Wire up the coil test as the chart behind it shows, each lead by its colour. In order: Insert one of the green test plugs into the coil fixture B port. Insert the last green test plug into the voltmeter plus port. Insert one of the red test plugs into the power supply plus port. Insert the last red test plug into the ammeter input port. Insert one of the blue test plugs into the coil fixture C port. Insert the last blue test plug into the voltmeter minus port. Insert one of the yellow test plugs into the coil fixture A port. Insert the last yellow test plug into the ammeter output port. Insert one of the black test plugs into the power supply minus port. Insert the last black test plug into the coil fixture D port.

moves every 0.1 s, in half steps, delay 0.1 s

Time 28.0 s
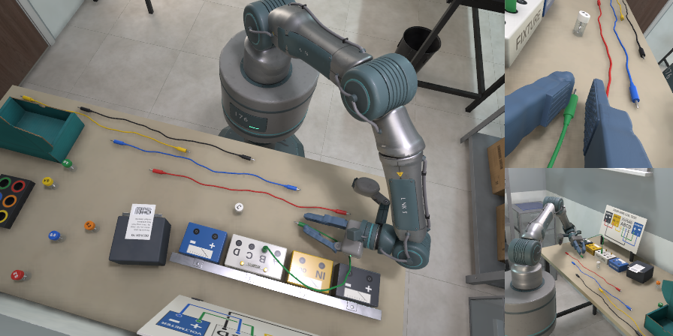C565 R545699307415538537534487593017e566612348

R498508499
R498508499499502497500
R496508501
R497508501
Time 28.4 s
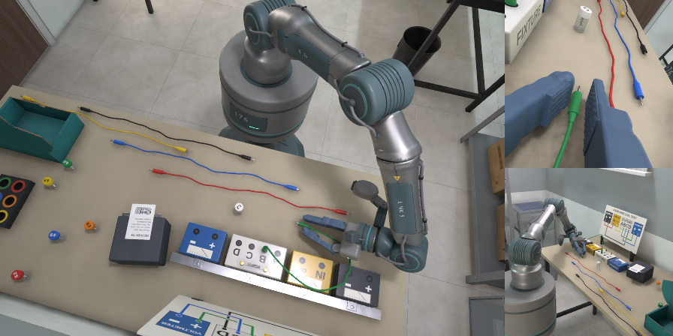C565 R545701306416539538536487592017e565614347

R499508502
R501510503
R499508504
R499508504
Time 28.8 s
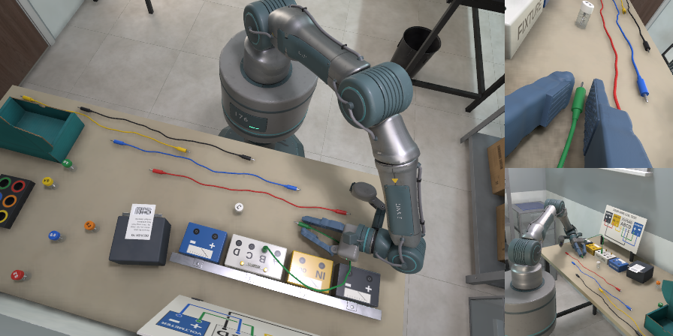C565 R545704306416539538536487592017e565616347

R499508502
R499498502
hold
hold
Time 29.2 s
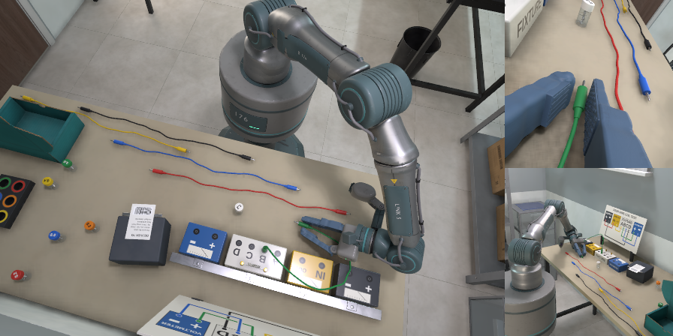C565 R544704306416539538536487592017e565617347

hold
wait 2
R499500502
R499504502500500500490
hold
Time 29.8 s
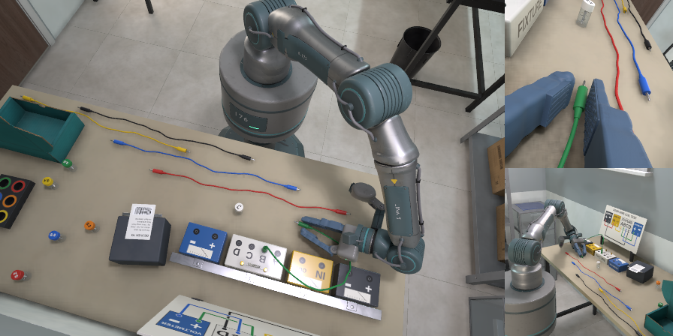C565 R544704306416539538536487592016e565617346

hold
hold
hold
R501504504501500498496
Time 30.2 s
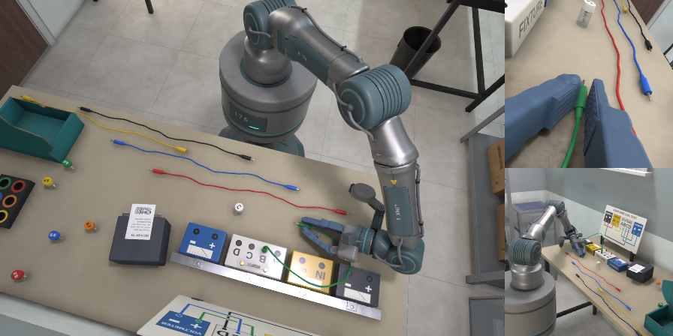C565 R544704306416539538536488592010e565617346

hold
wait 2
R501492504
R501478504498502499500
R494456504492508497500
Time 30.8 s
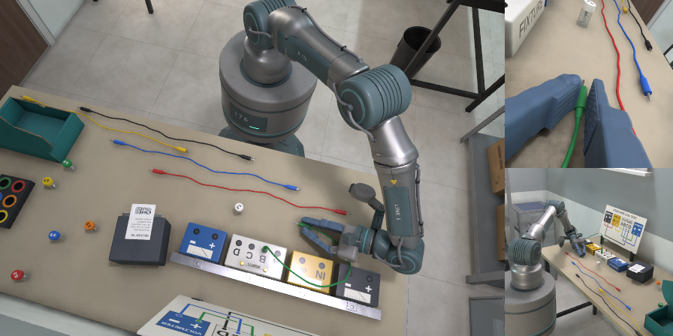C565 R544704306416539538536487592010e565617346

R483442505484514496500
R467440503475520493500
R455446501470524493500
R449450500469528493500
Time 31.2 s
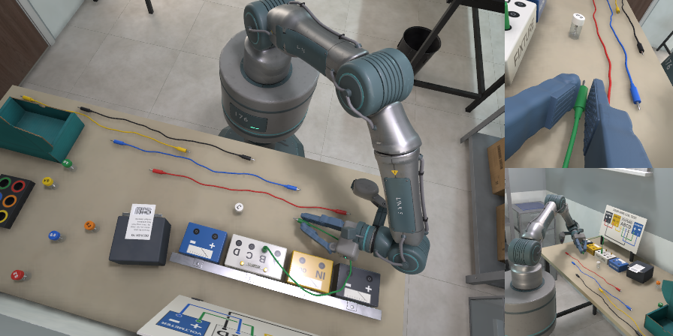C565 R542695306421545541543495590011e561607348

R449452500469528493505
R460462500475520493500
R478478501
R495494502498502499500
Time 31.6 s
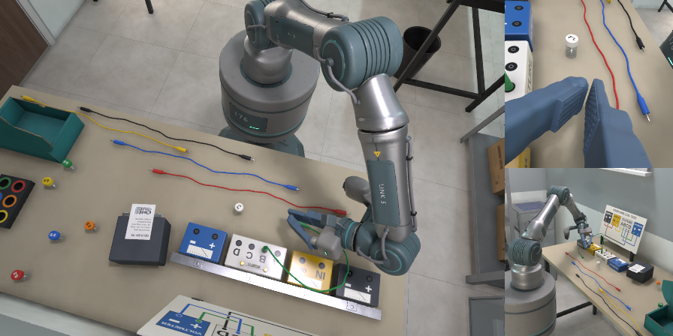C565 R531685306431559543559511580005e549592352

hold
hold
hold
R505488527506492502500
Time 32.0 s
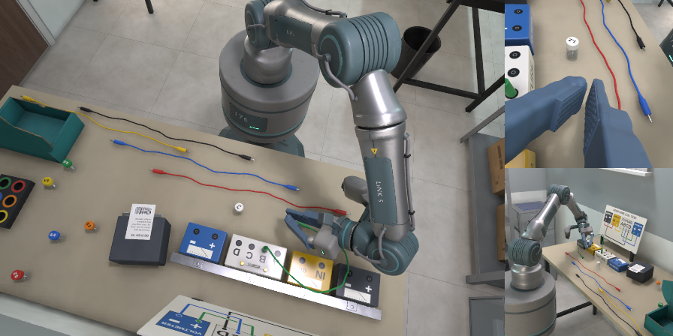C565 R531685306431558544560511580005e549593352

R516480550514484503533
R545484557521478506500
R568502542527474508500
R565538496529472508500
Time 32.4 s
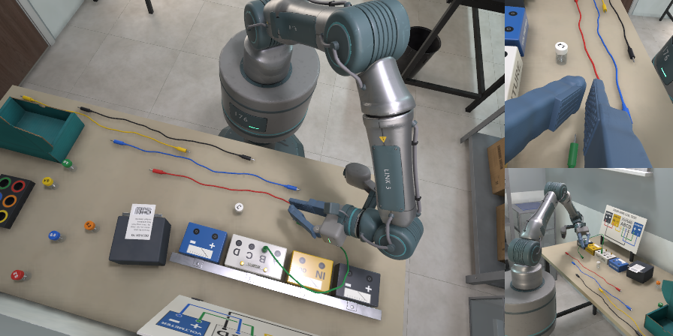C565 R535683313427554541552505585012e553589356

R540562459527472508500
R513570458523476506500
R502556482519480507500
R497530501
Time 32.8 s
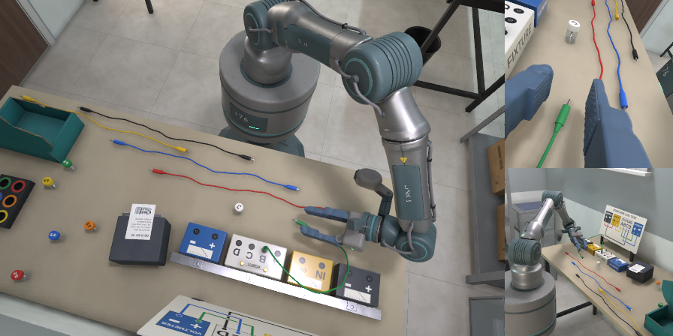C565 R545693309416542536535491593038e564605351

hold
R497498501
R499498502501500498500
R499498502
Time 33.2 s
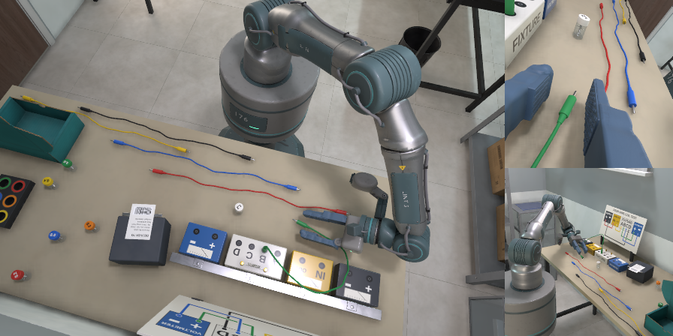C565 R544697309414539533531487594038e566609350

hold
R497498501500500500482
R497502501
R497506501500502500500
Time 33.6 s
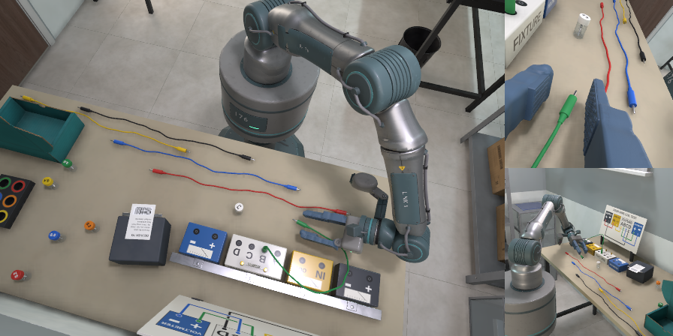C565 R544698308414539533530486594038e566609350

R497508501
R496506501
R496506501498502499500
R496506501
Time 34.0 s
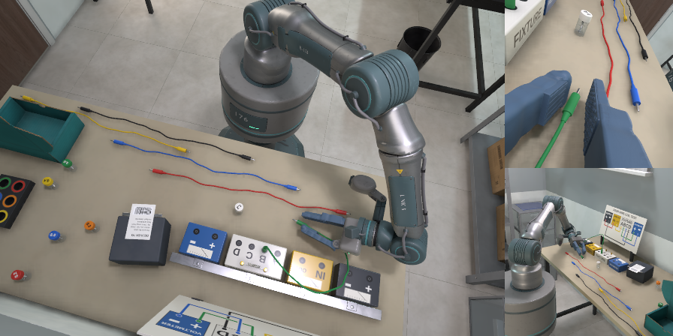C565 R544700308414539534531486594020e566611349

R498508499500502500500
R498508499
R497508501
R497508503
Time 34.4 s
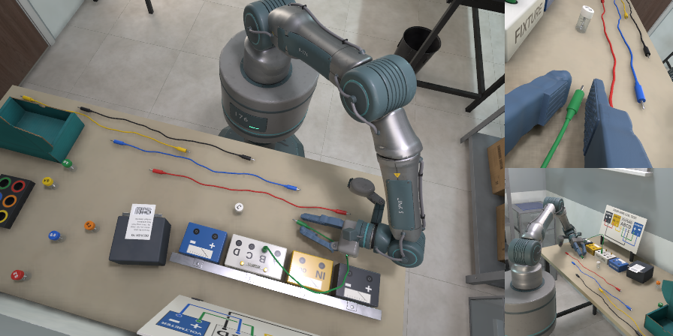C565 R544702308415539535533486594020e565613348

R499508504
R499510502
R499510502
R499510502
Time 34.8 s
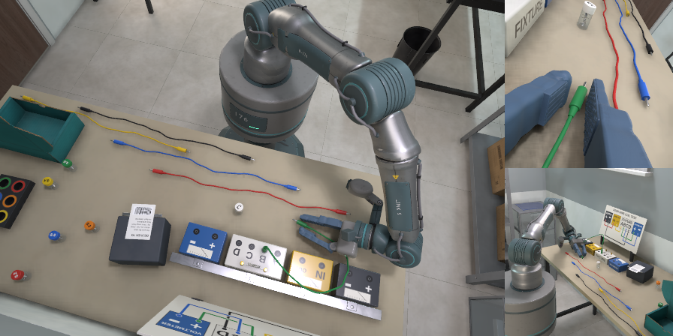C565 R543704308415539535533487594019e566614348

R499496504
hold
hold
hold
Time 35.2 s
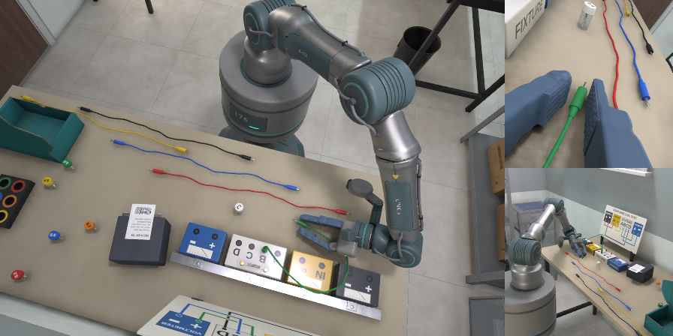C565 R543704308415539535533486594020e566614348

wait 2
R500502500500500500497
R500504500500500500487
R500506500
hold
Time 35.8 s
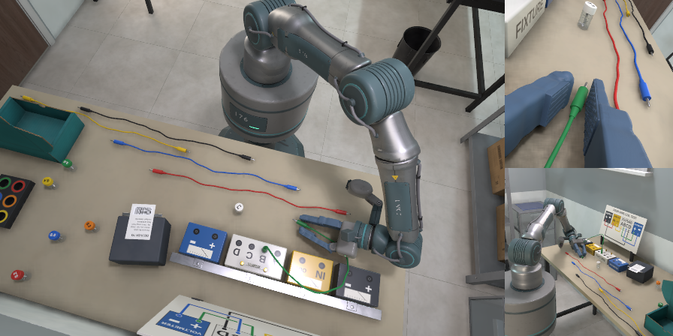C565 R543704307415539535533486594011e566615347

hold
R499504502498500499496
hold
hold
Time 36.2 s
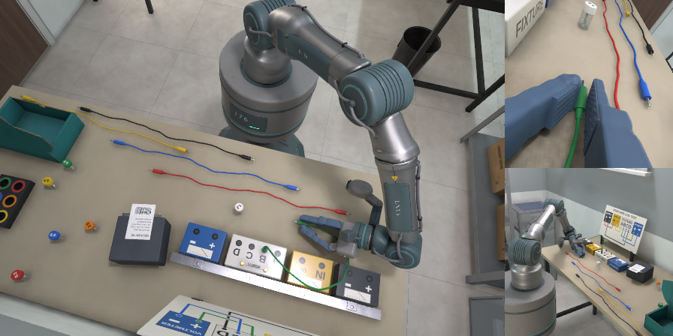C565 R543704307415538535533487594010e566615347

R499492502
R499478502499502497500
R493454502492508497500
R482438502484514496500
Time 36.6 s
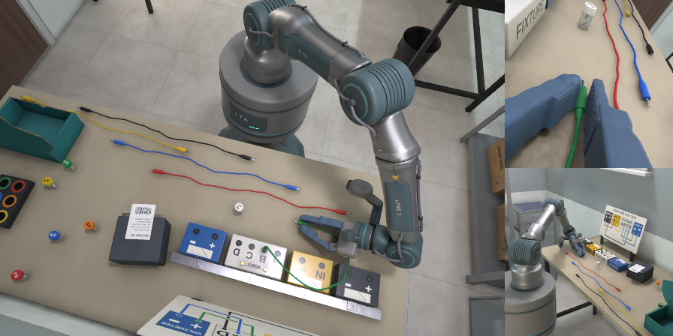C565 R543703307415539535533487593010e565614348

R468434501477520494500
R456440499473524492500
R448446498470526493500
R448448498470526493500
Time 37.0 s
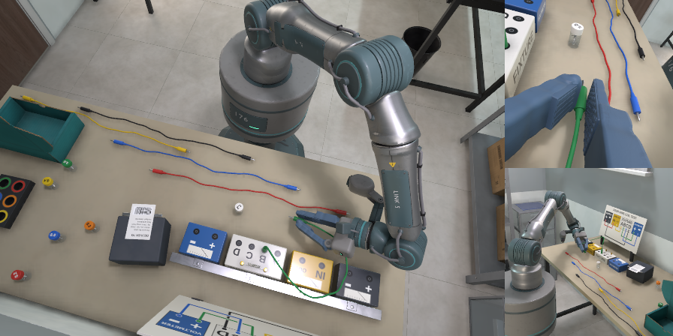C565 R538691307421547540544498590010e558601350

R448448498469526493500
R448448498470526493500
R446448497471526492500
R446448497471526492500
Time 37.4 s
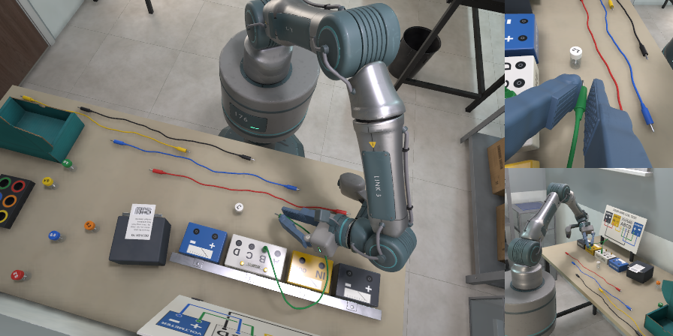C565 R526680306433561542562515577010e544586355

R446448497469526493500
R448450498470526493500
R446450497470526493500
R445450499470526493500
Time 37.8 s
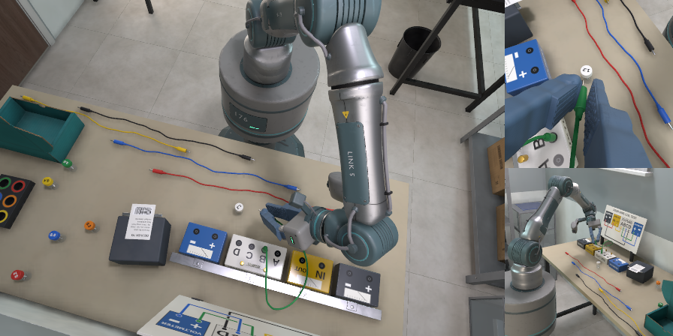C565 R516671305443572540574525562010e536578360

R442452500469526493500
R442454500470524493500
R442454502470524493500
R441456504470526493500
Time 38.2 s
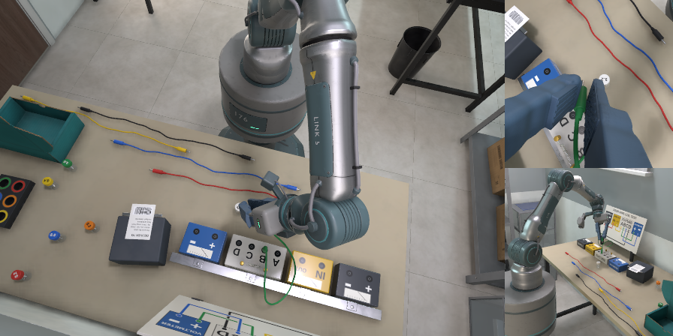C565 R505662304454582533585531541010e527568369

R441456510469526493500
R441456515469526493500
R443458522470526493500
R445462529470526493500
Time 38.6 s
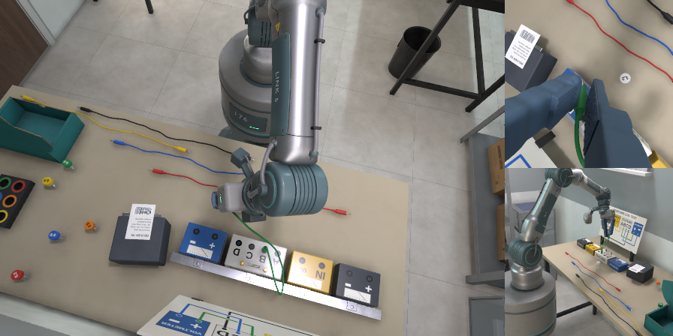C565 R492653305465591521593533515010e518559383

R448466538470526493500
R453470547470524493500
R461488549470526493500
R472508541470526493500
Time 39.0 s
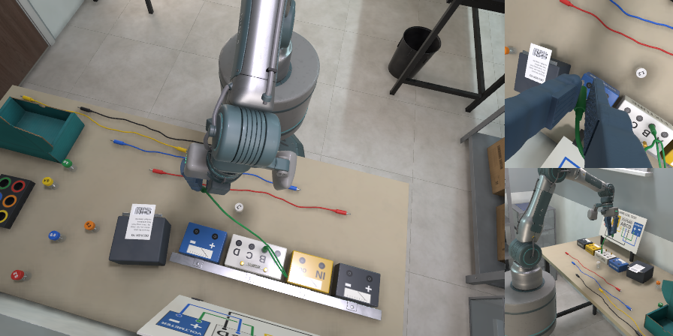C565 R481647313472596507595529491010e515551399

R490534511471526492500
R508550479471524492500
R517558459470526493500
R521556454469526493500
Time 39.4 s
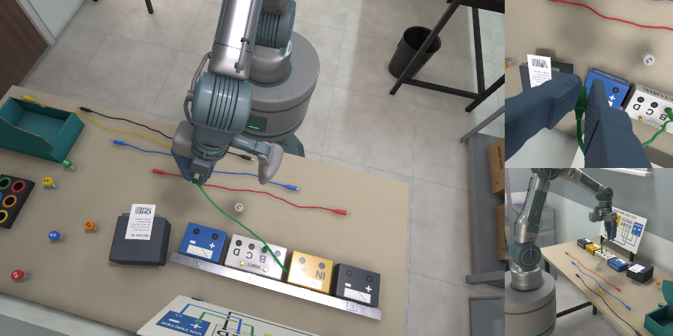C565 R480653314477597494594521471010e514550402

R523554455469524493500
R523554455469524493500
R522554453469524493500
R521554454469524493500
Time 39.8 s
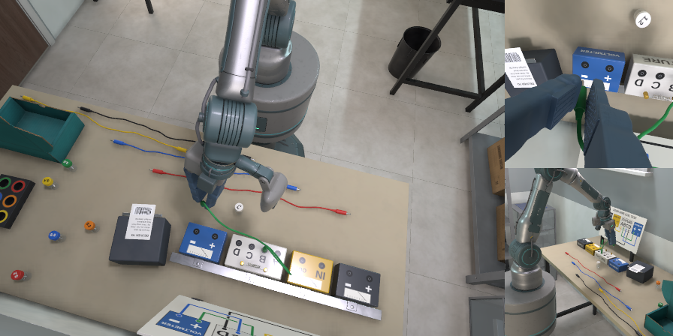C565 R484665305479595479587509452010e514552398

R520558458473522492500
R517560466479518494500
R509556480486510497500
R505548493
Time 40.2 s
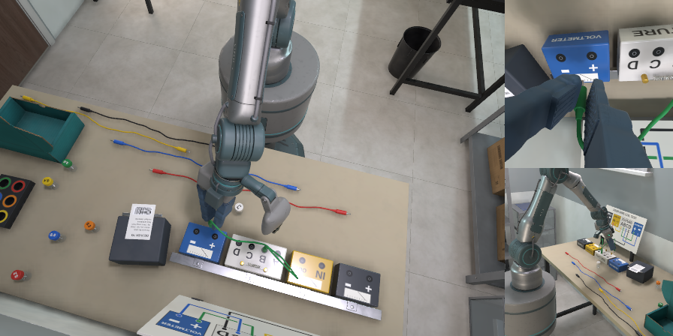C565 R487677296479591465578495438010e514555390

R501534503
R501522503
hold
hold
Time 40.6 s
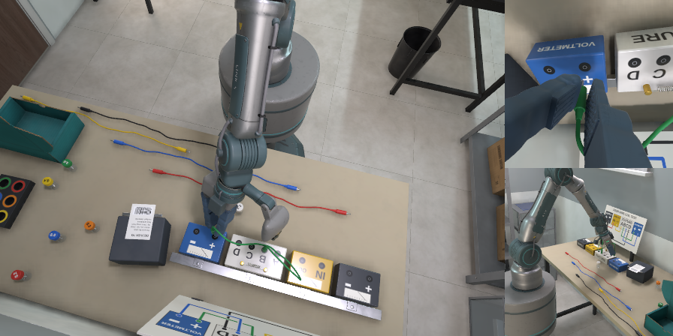C565 R488685295478590463577493437010e513558385

hold
R499498502
hold
R499500502
R499504502
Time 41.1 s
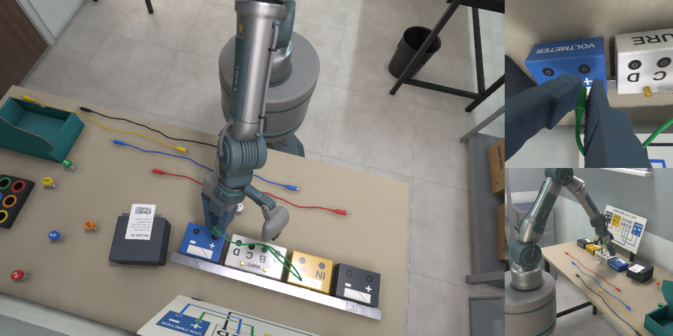C565 R488686295478590463577493437010e513558384

R499506502501500498500
R501508503
R501508503
R501508503
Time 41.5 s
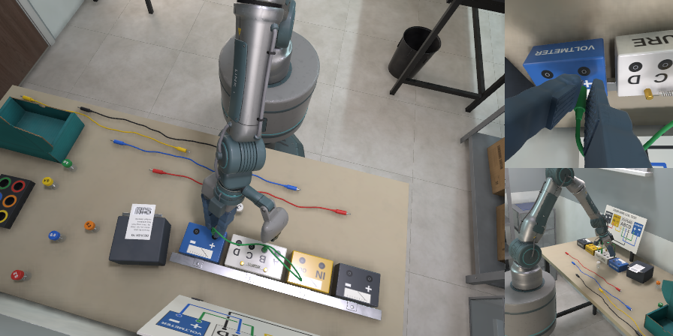C565 R488687295479591463577492437010e513559383

R499508502
R499508502
R499508502
R499508502
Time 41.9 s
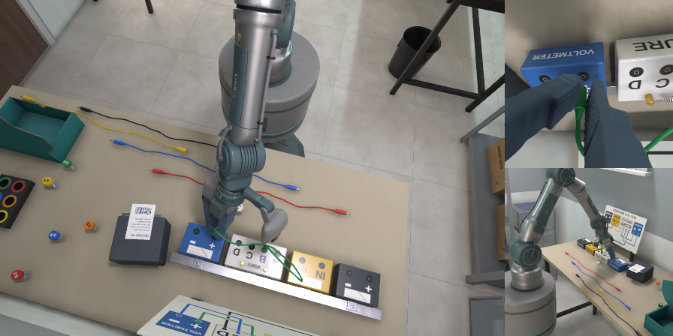C565 R488690295479591463577492437010e512560381

R498508499
R498508499
R499508502
R501508503
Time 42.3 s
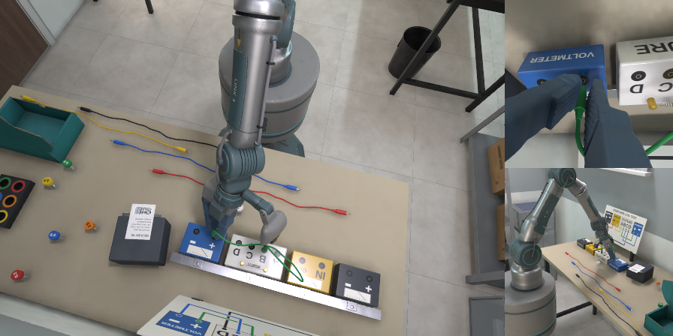C565 R488692294479591463577492437010e512561380

R501508503
hold
hold
hold
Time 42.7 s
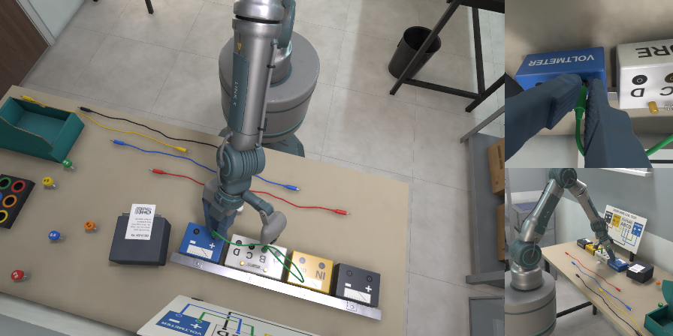C565 R488693294479591463577492437010e512561379

R501506504
R501510504
R501514504
R501516504
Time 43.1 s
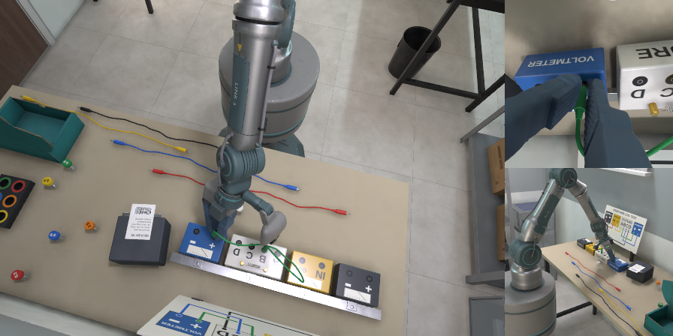C565 R488693294479590463577492437010e512561379

R501518504
R500522506
R502522507
R502522507
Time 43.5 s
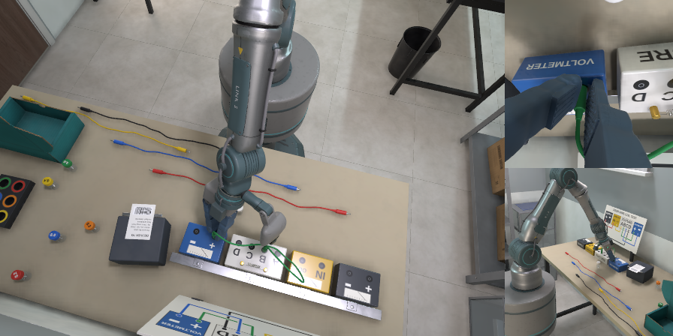C565 R488695294478590462578492437010e512562378

R502524507503500497500
hold
hold
hold
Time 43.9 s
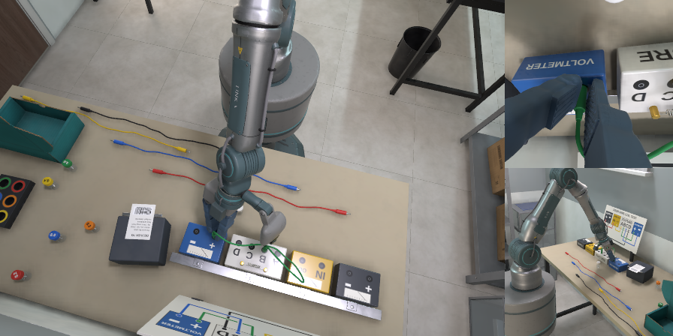C565 R488695294479590462578492437010e512562378

R502510507
R502500507503500497510
R502496507503500499508
hold
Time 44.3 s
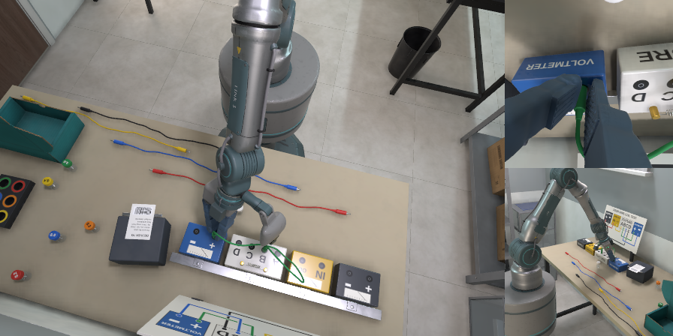C565 R488695294479591463578492437010e512562378

hold
R500496506
R501484504
R501468503501502498500
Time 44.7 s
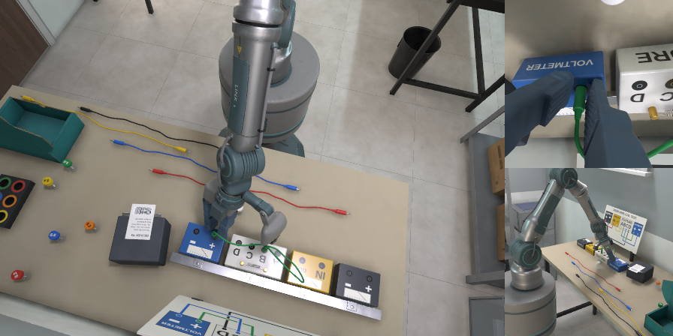C565 R488694295479591463578492437018e512561379

R505446508501506492500
R513436517504508482500
R531444531508512473500
R552462538510514467500
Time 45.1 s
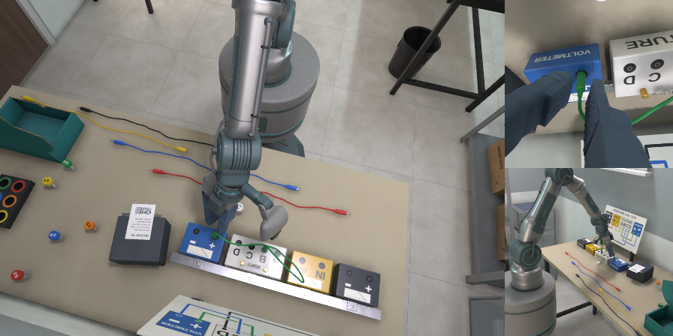C565 R490684297485593466574488434018e512558385

R569482544511516464500
R573492544512516462520
R573500544512516462500
R573504544512516462500
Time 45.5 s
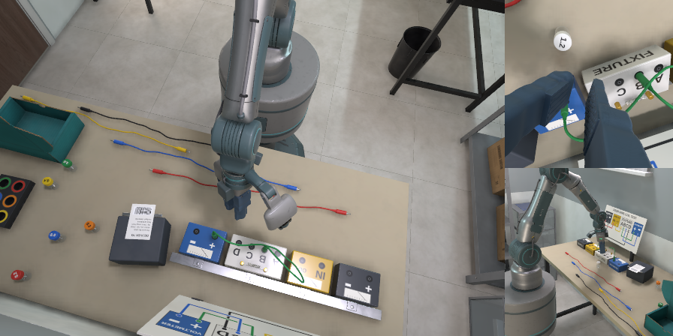C565 R503681305505596474562476425018e513554392

R575508546512516462500
R573506544510516461500
R573508544512516462500
R571508543511516464500
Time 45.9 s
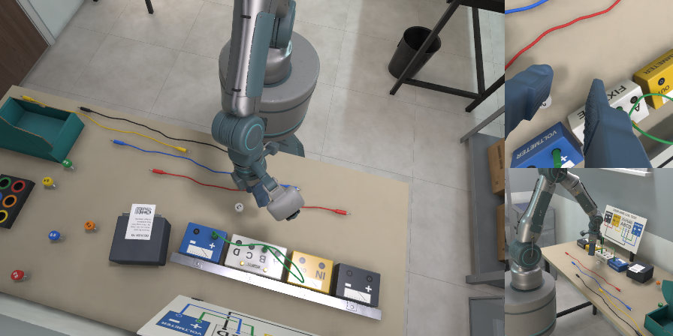C565 R520682315530593479543468416038e513554394

R572508541511516464500
R575508538512516462500
R577510528512516462500
R579512518512516462500
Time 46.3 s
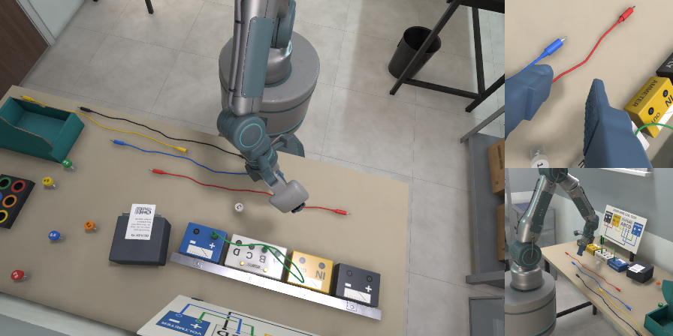C565 R533684321548586481527466410038e513554393

R578512507512516462500
R580512495512516462500
R578514486512516462500
R578514480511516464500
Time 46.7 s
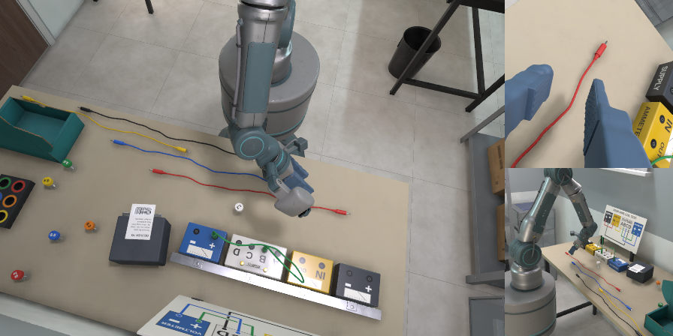C565 R549686321566573481508469405038e513558385

R575514474509516463500
R574514472510516461500
R572516471512516462500
R570516472511516464500
